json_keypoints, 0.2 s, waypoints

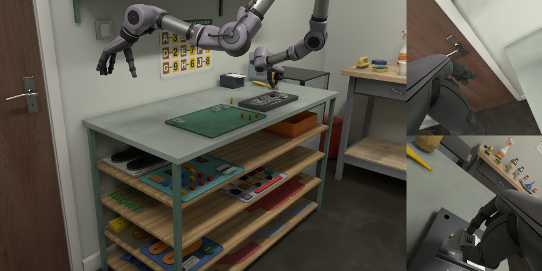R 296 -531 934, -10 -14 -99, -39 -90 17, 9, tips 14 29 124, 22 61 125, 5 45 62, -12 42 56, -28 40 51. L 592 424 1133, 0 0 -100, -100 0 0, 96, tips 15 12 123, 26 -105 124, 5 -106 125, -16 -106 122, -40 -102 103. Base. Camera -267 1466 1389, 42 -84 -35, -89 -45 1
{"right": {"points": [308.6, -514.1, 1052.3, 302.0, -517.7, 931.7, 290.8, -543.7, 936.5], "thumb": [14.2, 29.0, 124.1], "index": [21.7, 60.6, 125.2], "middle": [5.0, 44.7, 62.5], "ring": [-11.7, 42.3, 56.3], "little": [-27.6, 39.5, 51.3]}, "left": {"points": [592.4, 424.3, 1252.6, 534.4, 424.3, 1132.6, 650.4, 424.3, 1132.6], "thumb": [15.1, 12.0, 123.1], "index": [25.9, -105.4, 124.4], "middle": [5.0, -106.2, 125.3], "ring": [-16.1, -106.3, 121.7], "little": [-39.7, -102.0, 103.2]}, "base": [0.0, 0.0, 0.000]}

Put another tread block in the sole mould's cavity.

{"right": {"points": [305.0, -520.3, 1034.0, 295.3, -527.7, 914.2, 286.1, -545.2, 917.6], "thumb": [16.1, 38.2, 122.1], "index": [20.7, 51.1, 122.6], "middle": [5.0, 44.8, 62.4], "ring": [-11.7, 43.2, 55.3], "little": [-27.5, 40.1, 50.8]}, "left": {"points": [592.5, 424.6, 1252.9, 534.5, 424.7, 1132.9, 650.5, 424.6, 1132.8], "thumb": [15.0, 11.9, 123.1]}, "base": [-0.1, 0.1, 0.000]}
